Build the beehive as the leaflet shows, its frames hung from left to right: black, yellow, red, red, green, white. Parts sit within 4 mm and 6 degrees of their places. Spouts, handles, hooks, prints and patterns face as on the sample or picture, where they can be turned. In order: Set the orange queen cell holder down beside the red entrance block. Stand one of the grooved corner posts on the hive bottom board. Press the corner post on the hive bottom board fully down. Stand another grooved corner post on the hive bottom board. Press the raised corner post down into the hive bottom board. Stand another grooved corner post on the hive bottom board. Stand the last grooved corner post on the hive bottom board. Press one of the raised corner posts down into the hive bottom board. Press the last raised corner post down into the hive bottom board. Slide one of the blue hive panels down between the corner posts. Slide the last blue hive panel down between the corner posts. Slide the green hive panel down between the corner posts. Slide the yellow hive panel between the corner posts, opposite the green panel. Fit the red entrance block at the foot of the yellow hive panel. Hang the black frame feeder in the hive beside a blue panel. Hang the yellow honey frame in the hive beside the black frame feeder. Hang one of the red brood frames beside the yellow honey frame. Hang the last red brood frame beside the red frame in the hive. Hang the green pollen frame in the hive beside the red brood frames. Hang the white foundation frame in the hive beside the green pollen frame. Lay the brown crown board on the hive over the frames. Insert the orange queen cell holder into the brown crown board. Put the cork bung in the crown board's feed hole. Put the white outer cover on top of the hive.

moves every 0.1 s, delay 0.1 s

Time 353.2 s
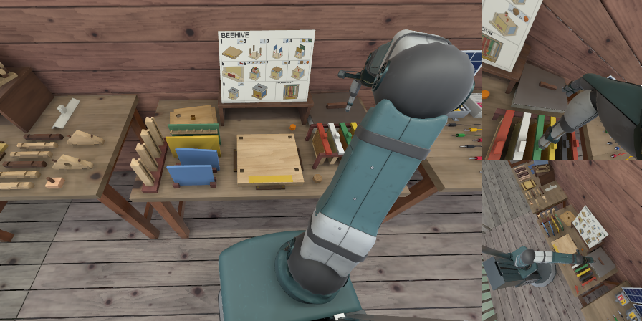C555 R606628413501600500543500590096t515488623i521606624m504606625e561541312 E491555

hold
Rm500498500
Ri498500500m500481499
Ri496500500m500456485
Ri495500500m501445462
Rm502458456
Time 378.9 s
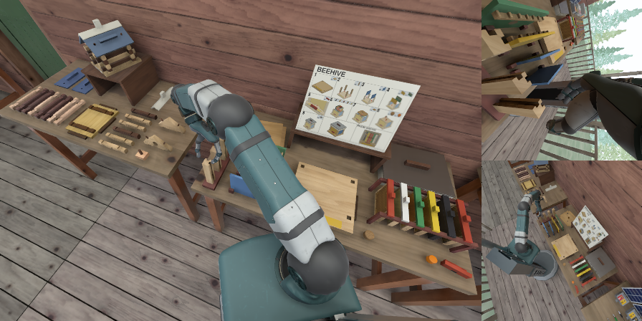C555 R470662369481585451593500464050t515515624i521580625m504580625e498578335 E491555

hold
hold
hold
hold
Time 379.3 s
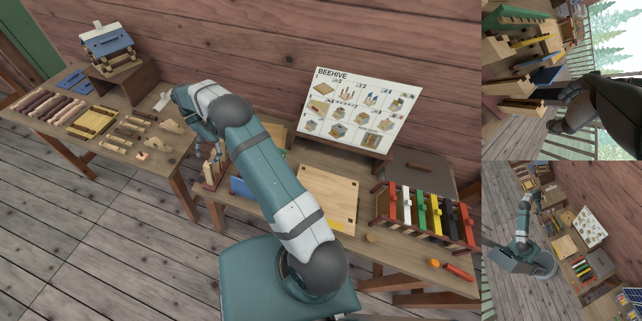C554 R470662370481586452593500464050t515515624i521580625m504580625e498578336 E491555

hold
hold
R500508500
R499516501
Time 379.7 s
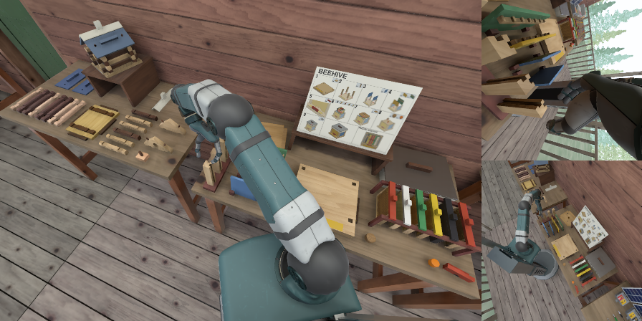C555 R470662370481585452593500464050t515515624i521580625m504580625e498578335 E491555

R498522501
R499523500501500500500
R500522500
R500521500
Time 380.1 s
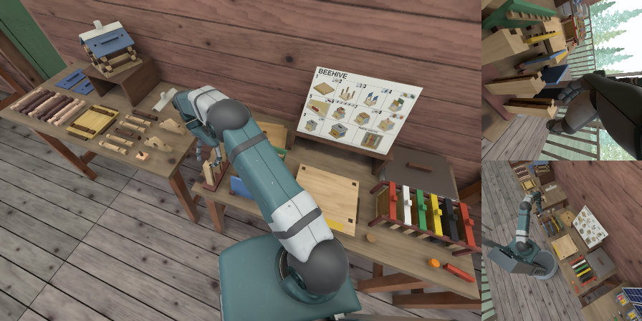C555 R470670370482586452593500464050t515515624i521580625m504580625e497583337 E491555

R500518500
R500515500
R500508500
R500503500
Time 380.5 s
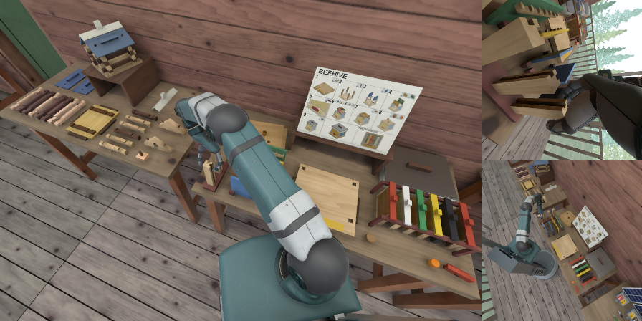C555 R470678370481586452593500464050t515515624i521580625m504580625e496587338 E491555

hold
hold
Rt502515501i500490501m500490501
Rt501519500i501488500m499487499
Rt504529494i501483497m500484495
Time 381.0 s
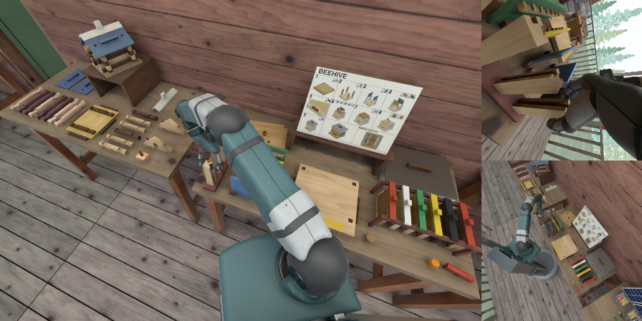C555 R470678370481586452593500464039t516521625i521575626m504575626e496588338 E491555

Rt504530490i500483496m500484494
Rt504530488i500484495m501485493
Rt502530487i500484495m501485493
Rt501531486
